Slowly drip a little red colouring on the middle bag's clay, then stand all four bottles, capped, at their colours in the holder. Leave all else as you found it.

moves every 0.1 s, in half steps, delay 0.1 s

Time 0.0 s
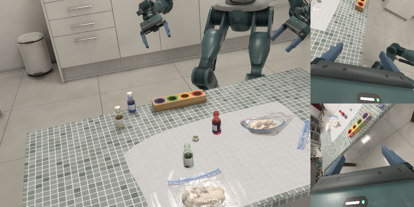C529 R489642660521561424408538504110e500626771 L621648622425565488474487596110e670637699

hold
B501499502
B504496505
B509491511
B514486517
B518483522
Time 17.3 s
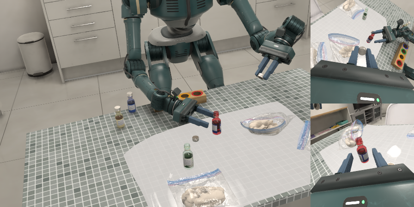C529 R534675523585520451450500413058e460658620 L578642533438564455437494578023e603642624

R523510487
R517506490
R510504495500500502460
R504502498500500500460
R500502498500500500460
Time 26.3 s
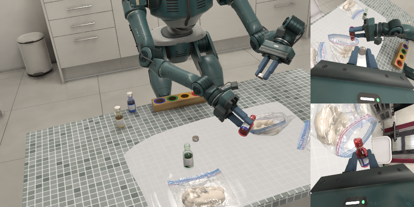C529 R562669500562545436523411460030e481636594 L578642533438564455437494578023e603642624

hold
hold
hold
hold
hold
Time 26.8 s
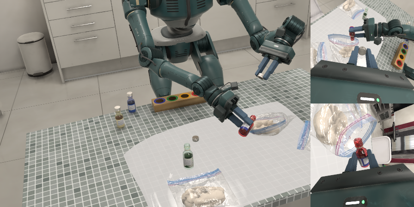C529 R562669500562544435523411461030e481636594 L578642533438564455437494578023e603642624

R500498500500500502500
hold
hold
R500500500498500500500
hold
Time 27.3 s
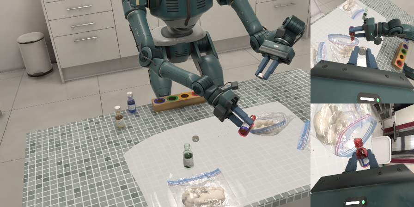C529 R562669500562545435524411461030e481636594 L578642533438564455437494578023e603642624

hold
hold
hold
hold
hold
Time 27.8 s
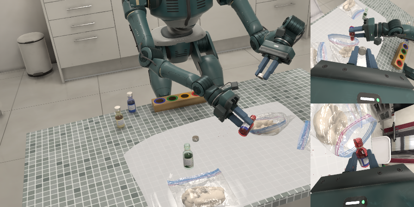C529 R562669500562544435524411462030e481636594 L578642533438564455437494578023e603642624

hold
hold
L496496496499504494500
R502500500502500498500 L489490493496508486500
R502500500506500495500 L478482486491516473500
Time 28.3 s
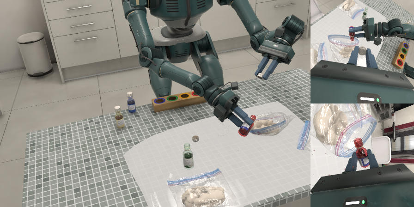C529 R562669500562544435524411461030e481636594 L577641533439565456439496579023e603641623

R500498502509500493500 L472476483488524463500
R500498502515500488500 L468476481487530455500
R502496502520500484500 L470480485489532453500
R502496502526500479500 L473484489491536453500
R503494506531500474500 L477492494493538452500
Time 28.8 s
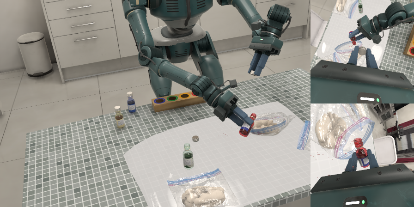C529 R563669500567546441514415450030e481635592 L570636529456581462464523590023e603632614

R510490515535502466500 L482500500495540452500
R517488528538504460500 L489506505497542454500
R523484548541510451500e496542535 L491514511499542458500
R523480566540516443500e490566555 L496522515502538462500
R512482577538518442500e482576576 L497530512503530470500
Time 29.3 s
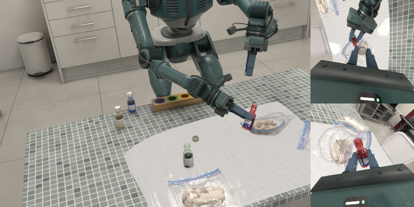C529 R567666508580537453483438423030e481637595 L566637530481594471513531594023e602622607

R500482578538518442500 L499534508504524477500
R493486561527514455500 L498528502503514488500
R490492541517508472500 L498520498
R494496521509504487500 L498512496
hold
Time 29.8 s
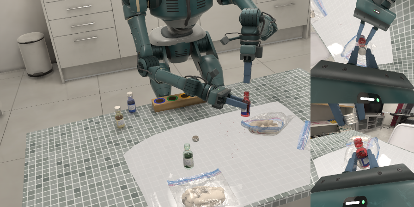C529 R566662524585517449455473415030e476653613 L566645531490597476531526591023e601621606

R500500502500500498500 L500500500
R500500500
hold
hold
hold
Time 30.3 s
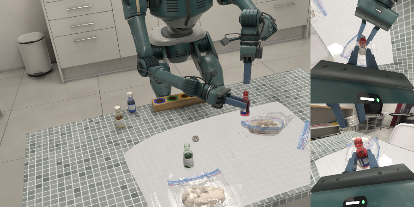C529 R566662525585516449454474415030e476654614 L566645531490596476531526591023e601621607

hold
hold
hold
hold
hold
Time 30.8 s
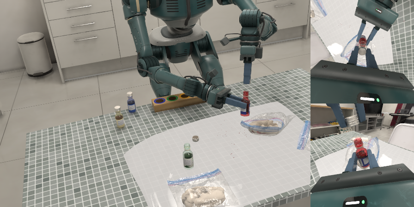C529 R566662525585516449454473415030e476654614 L566645531490596476531526591023e601621607

hold
hold
hold
hold
L500506500
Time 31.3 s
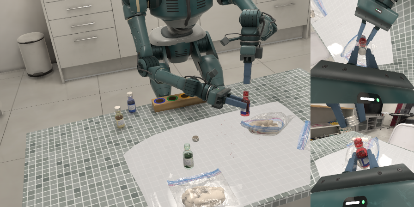C529 R566662525585516449454473415030e476654614 L566645531490596476531526591023e601621607

L498512498498500500500
L498520496
L498524496
L498524496
L498520496
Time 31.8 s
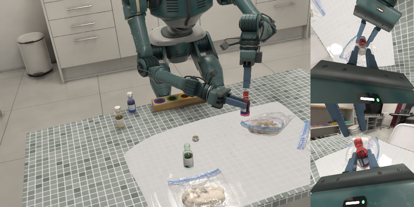C529 R566662525585516449454473415030e476654614 L566649530490596475531527591023e600623607

L498518496
L498518496
L498514496
L500508496500506498500
L500504498495542489500
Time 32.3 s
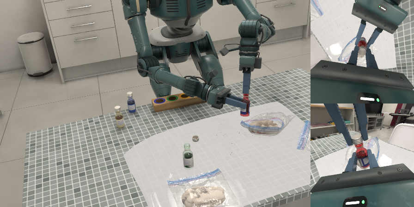C529 R566662525585516449454473415030e476654614 L565653529490596475531527591023e599624608

L500502500490578479500
L500502500489596475500
L500502498489602473500
L500502498487602473500
L500502500487602473500
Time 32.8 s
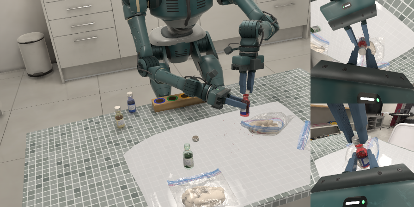C529 R566663525585516449454473415030e476654614 L565654529490596475589520541023e603621607

L498502500487600473500e520478496
L498502498489600473500
L498502498489600473500
L498502498487602473500
L498502500487602473500
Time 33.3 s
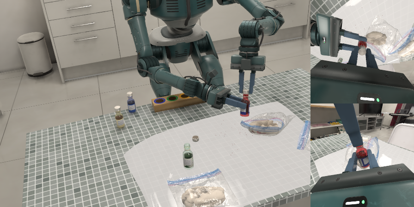C529 R566662525585516449454473415030e476654614 L565654529490596476587497451023e607616606

L498502498487600475500
L498502498487602475500
L498502500487602473500
R502498502 L498502500487602473500
L498502498487602473500
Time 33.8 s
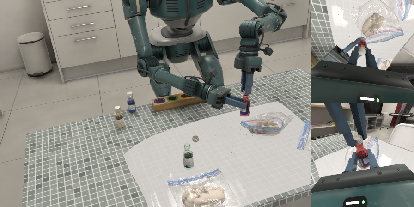C529 R566662525585516449454473415030e476654614 L565654529490596476510477403023e610612606

L498502498489600475500
L498502498489600475500e508480499
L496502498487602475500
L496502500487602475500
L498502500487600475500
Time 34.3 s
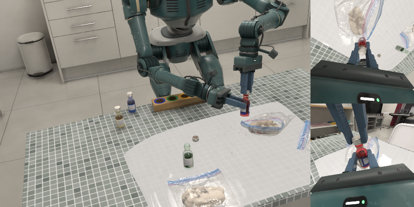C529 R566662525584516449454473415030e476654614 L565654529490597476423477440023e611607605

L498502500487600475500
L498502498487602473500
L496502498489596475500
L496502498494560485500
L498502500498522496500
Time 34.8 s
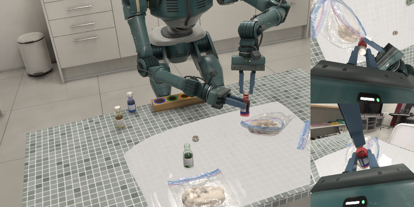C529 R566662525585516449454473415030e476654614 L565654529491597476403497523023e612604605

L498502500
hold
L496502498500500500510
hold
hold
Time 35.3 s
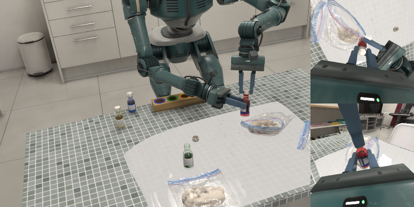C529 R566662525585516449454473415030e476654614 L565654529491597476404498528029e612604605

hold
L500498500498498502500
L502498500503470508500
L502500500508432517500
L500500500509408523500e498506500
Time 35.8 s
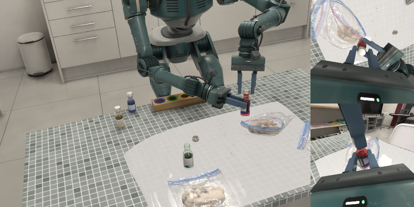C529 R566662525585516449454473415030e476654614 L565654529491597476401494513033e612605605

L500500502511402525500
L500500500511402525500
L500502500511402525500
L500500500509404525500
L500500500509404525500
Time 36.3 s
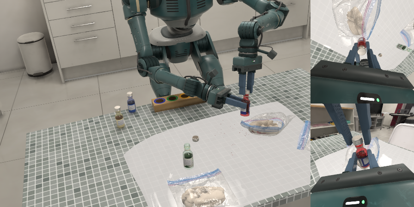C529 R566662525585516449454473415030e476654614 L565654529491596475433476430033e611608605

L500500500511402525500
L500500500511402525500e494508499
L500500500511404525500
L500500500511402525500
L500500500511404525500
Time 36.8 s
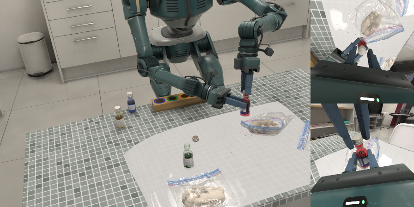C529 R566662525585516449454473415030e476654614 L565654529491597476519478404033e609611606

L502500500511404525500
L500500500511402525500
L498500502511402525500
L500500500511402525500
L502500500511402525500e492512503
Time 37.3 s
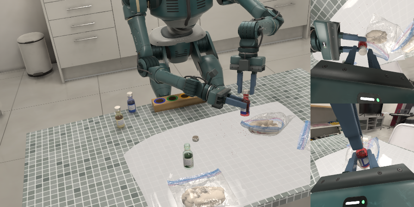C529 R566662525585516449454473415030e476654614 L565654529491597476590498457033e606616606

L500502500511404523500
L500500500509404523500
L500500500506430517500
L500500500503470508500
hold
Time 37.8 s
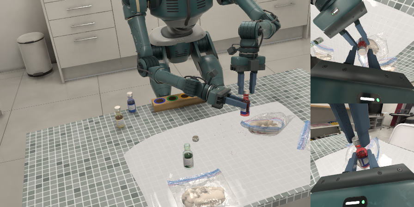C529 R566662525585516449454473415030e476654614 L565654529491597476594516531033e604620607

L500500500500500500467
hold
hold
hold
L498500500500502500500
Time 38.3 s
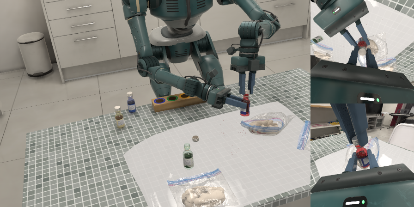C529 R566662525585516449454473415030e476654614 L565654529491597476593517532023e603620607

L498500500497526494500
L498500500495558487500
L500500500492578481500
L500500500492582479500
L500500500492584479500
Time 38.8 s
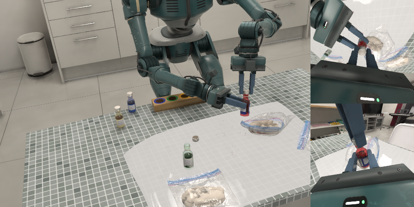C529 R566662525585516449454473415030e476654614 L565654529491597476599507489023e605618606

L498500500492584479500
L500500500492582479500
L500500500492582479500e514480498
L500500500492584479500
L500500500492582479500
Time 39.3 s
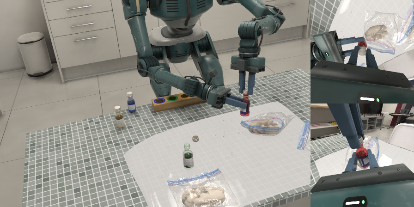C529 R566662525585516449454474415030e476654614 L565654529491597476563487423023e608614606

L498500500490584479500
L498500500490582479500
R500500500500500502500 L500500500492582479500
L500500500492584479500
L500500500492584479500
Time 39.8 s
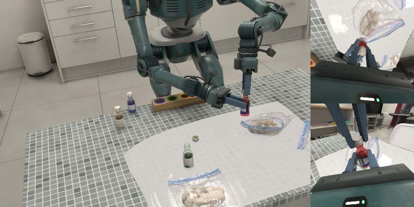C529 R566662525585516449454473415030e476654614 L565655529491597476488475404023e610611606

L498500500489584477500
L498500500489584477500
L498500500492584479500
L500500498492582479500
L500500498490582479500e506484497
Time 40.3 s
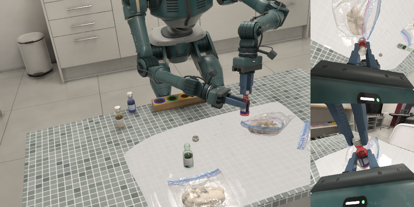C529 R566662525585516449454473415030e476654614 L565655529491597476421478443023e611608605

L500500500490584479500
L500500500492584479500
R500500500500500500500 L500500500503476506500
hold
hold
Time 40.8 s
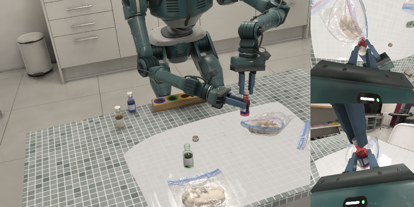C529 R566662525584516449454474415030e476654615 L565655529491597476406483471023e612606605

hold
hold
hold
R500500500500502500520
hold
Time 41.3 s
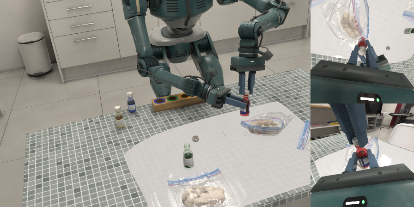C529 R566662525584516449454473415030e476654614 L565655529491597476407483468023e612606605

hold
hold
R496500500
R490498505
R481496510
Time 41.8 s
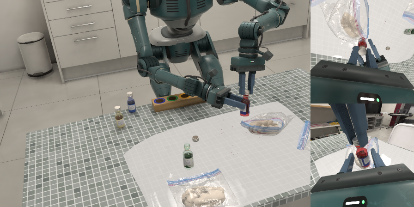C529 R565662525584516448453473416050e476654615 L565655529491596475407483467023e611606605

R466494518 L498498502
R448494524502502500500 L493498507502498500500
R430492524506508501500 L484496518504496500500
R414490521508512503497 L471492531504494500500
R399490517512518503500e462522558 L461490545506492499500
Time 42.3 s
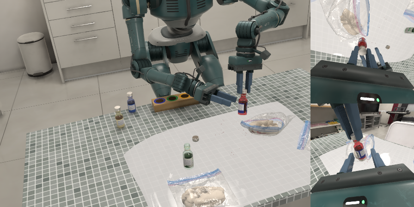C529 R552660530582518445450475417050e467658621 L563654531491597477408483465023e611606605

R387492516516522502500e469520564 L452490554508490499500
R383494515519524504500 L450490558510490499500
R383494515519526504500 L452490560510490499500
R381494517519526504500 L452490562510490499500
R379494519519526504500 L453490563510490499500
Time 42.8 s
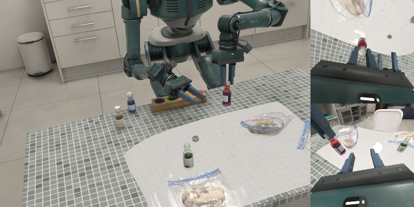C529 R522658535568530433434486426047e458663637 L550651546494598483412487455023e610607604

R382496521519526504500 L455494563510490499500
R382498521519526504500e474500541 L457494565510488499500
R384498523519526504500e478498535 L459496565510490499500e485502494
R382500525521526504500e473494531 L461496567508490499500
R380502525521528504500 L461498567508490497500
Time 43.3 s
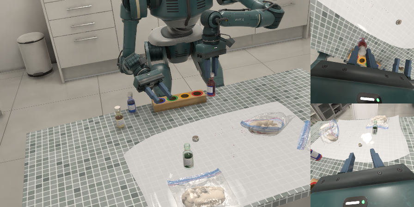C529 R489657540549544425418494442047e449663648 L538650563496600491416492446023e606608603

R380502527521528504500 L461498569510490497500
R382502529521528506500 L463500568510490497500e481490490
R385502531521528506500 L465500564508490499500e485482490
R391504530519526504500 L472506555506492499500e489482491
R405506528517524504500 L478512543504496500500e489486493
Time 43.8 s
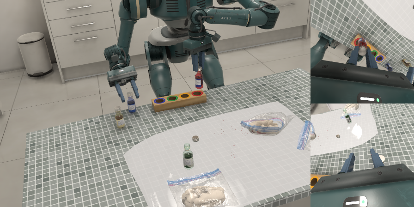C529 R458657548528560425406499465047e440660655 L528650581499600498422498438023e601607601

R428504522514518502500 L489514525504498498500e496494496
R457502513508512501500 L495510511502498500500
R480502504 L498506502
hold
R500500500 L500500500
